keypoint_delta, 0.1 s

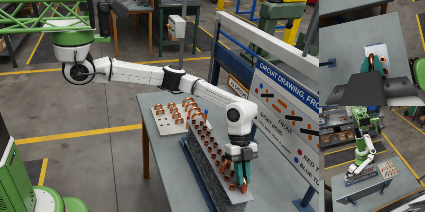R 290 654 558, 11 87 -48, -97 -1 -23, 15. Base. Camera 856, 1 55 84, 100 -2 0

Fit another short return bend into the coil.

R500503500515501504486500497 B500500500
